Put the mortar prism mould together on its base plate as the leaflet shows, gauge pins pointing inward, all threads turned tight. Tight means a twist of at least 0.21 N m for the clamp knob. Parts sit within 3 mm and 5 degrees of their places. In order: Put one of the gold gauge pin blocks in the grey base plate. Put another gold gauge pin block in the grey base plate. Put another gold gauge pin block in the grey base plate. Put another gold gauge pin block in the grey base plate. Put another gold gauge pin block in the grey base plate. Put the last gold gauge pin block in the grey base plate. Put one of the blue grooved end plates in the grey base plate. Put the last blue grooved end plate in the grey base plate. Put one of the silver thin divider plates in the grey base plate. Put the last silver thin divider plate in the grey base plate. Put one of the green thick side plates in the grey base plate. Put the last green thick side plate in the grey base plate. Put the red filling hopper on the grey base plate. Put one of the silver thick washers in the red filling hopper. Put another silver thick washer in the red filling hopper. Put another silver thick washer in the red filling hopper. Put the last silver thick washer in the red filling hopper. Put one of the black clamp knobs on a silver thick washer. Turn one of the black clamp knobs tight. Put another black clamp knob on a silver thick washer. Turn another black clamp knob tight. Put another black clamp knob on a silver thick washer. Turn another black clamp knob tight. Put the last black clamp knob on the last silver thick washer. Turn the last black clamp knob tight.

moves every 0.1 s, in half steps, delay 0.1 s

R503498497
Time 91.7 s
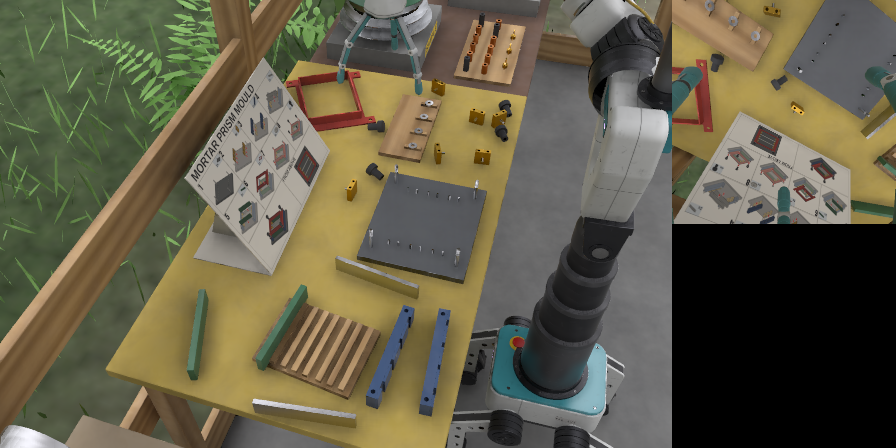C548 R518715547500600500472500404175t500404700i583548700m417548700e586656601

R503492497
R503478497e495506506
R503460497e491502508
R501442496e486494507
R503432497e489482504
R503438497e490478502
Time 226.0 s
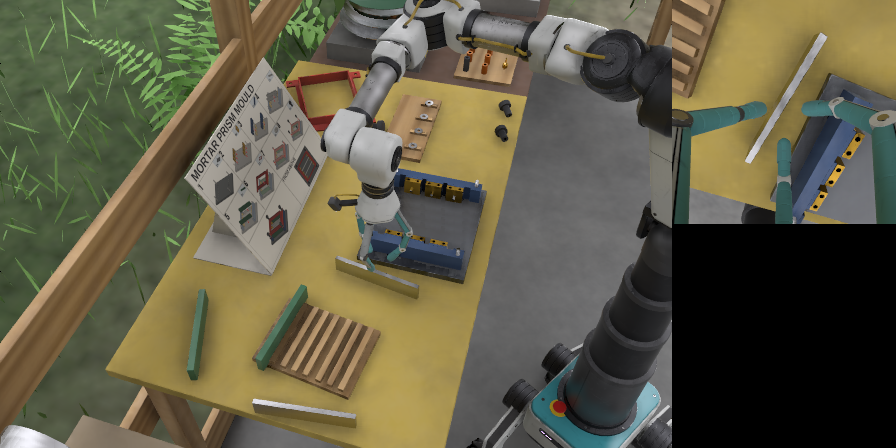C548 R511774467500600500545500589041t500473699i524514699m477513699e543686548

R503528497
R504544498
R503550500
R503550500
R503544500
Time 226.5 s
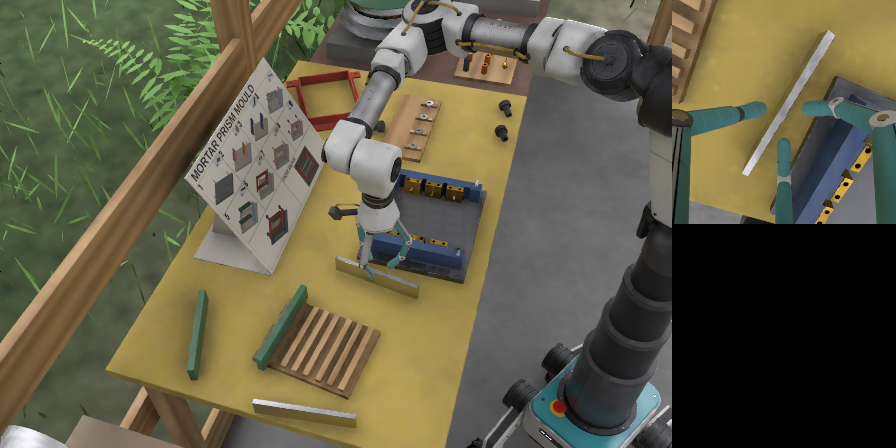C548 R511781466500600500545500589041t500473699i524514699m477513699e542688547

R503528500
R503514500
hold
hold
hold
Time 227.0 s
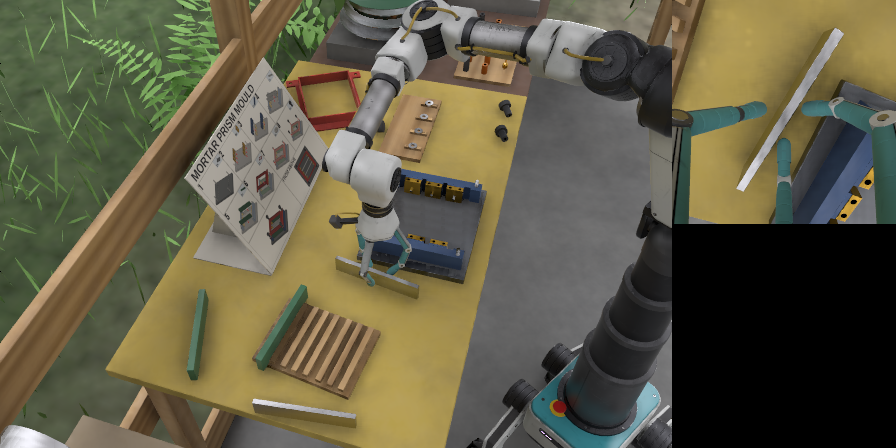C548 R511786466500600500545500589041t500473699i524514699m477513699e542690547

Rt500502500i498499500m502499500
Rt500505500i496497500m504498500
hold
Rt500505500i496498500m504497500
Rt500505500i496498500m504497500
Rt500505500i496498500m504498500
Rt500505500i496498500m504498500
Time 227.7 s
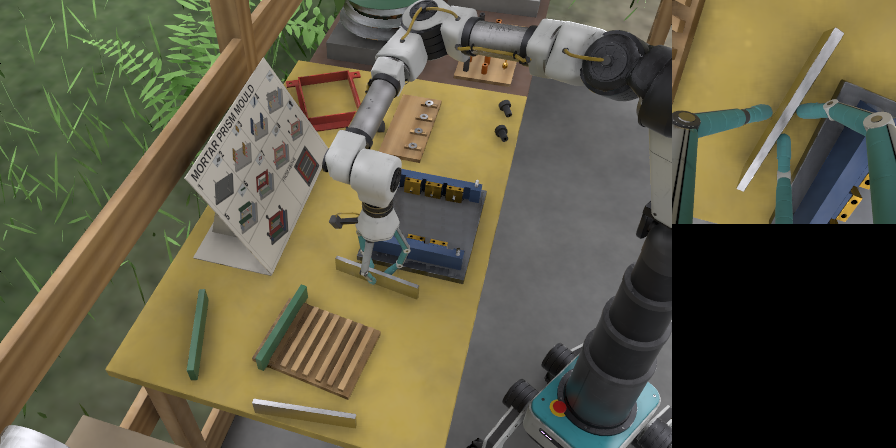C548 R511786466500600500545500589028t500480699i518511699m482510699e542690547

Rt500505500i496498500m504498500
Rt500505500i496498500m504498500
Rt500505500i496498500m504498500
Rt500499500i496498500m504497500
Rt500499500i496497500m504497500
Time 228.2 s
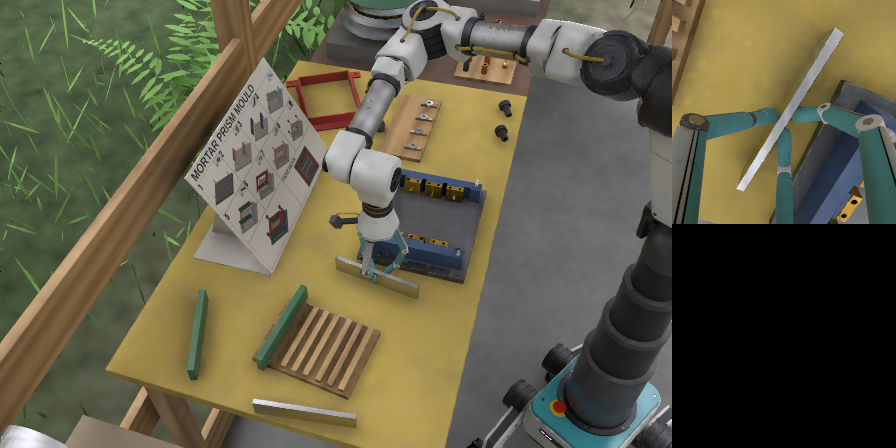C548 R511786466500600500545500589015t500487700i512508699m488508700e542690547

Ri501499500m505496500
Ri502500500m505496500
Rm505496500
Rm506495499
Rt500512496i486492495m514490493
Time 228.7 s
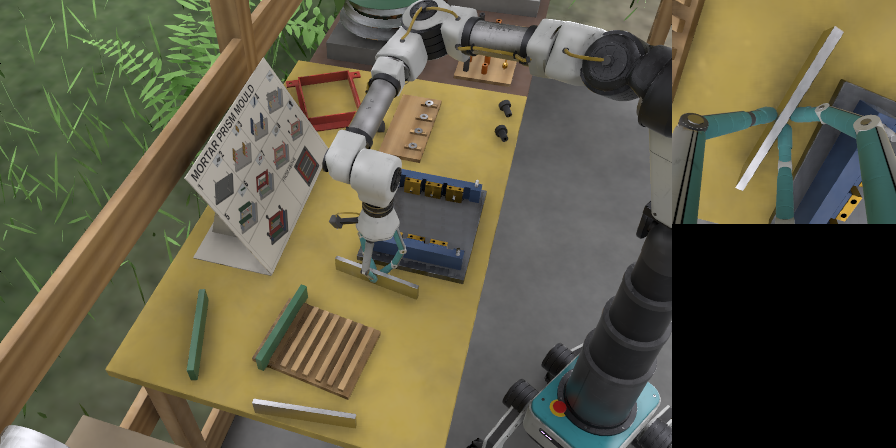C548 R511786466500600500545500589012t500485700i512507700m493506701e542690547

Rt500524490i472484487m526483485
Rt500532485i466480480m532478478
Rt500531486i468480481m530477479
R504494498m531476480
R504480498t500529488m530476480
